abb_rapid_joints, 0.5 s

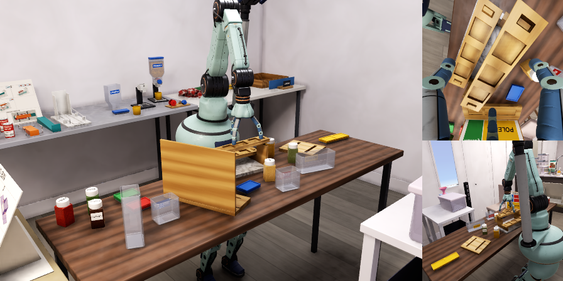R joints 21 8 131 5 35 -16, 312 -124 966, -1 0 -100, 99 -15 -1, 141, tips 0 -80 147, 68 39 147, -68 39 147. Torso joints 282. Base. Camera 1466 -1206 1470, -75 59 -31, 63 78 -2
MoveAbsJ [21.1,7.8,130.7,4.6,34.9,-15.9], vmax, fine, tool0;
g_MoveTo 141.1;
Set_thumb [0.0,-79.6,147.1];
Set_index [67.5,39.1,147.0];
Set_middle [-67.8,38.6,147.2];
Set_torso [282.0];
Set_base [0.0,0.0,0.0];

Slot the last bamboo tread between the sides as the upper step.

MoveAbsJ [22.4,5.2,139.2,5.8,29.0,-18.9], vmax, fine, tool0;
g_MoveTo 142.1;
Set_thumb [0.0,-82.0,146.4];
Set_index [71.0,40.5,146.5];
Set_middle [-70.9,40.7,146.8];
Set_base [0.0,-0.1,0.0];
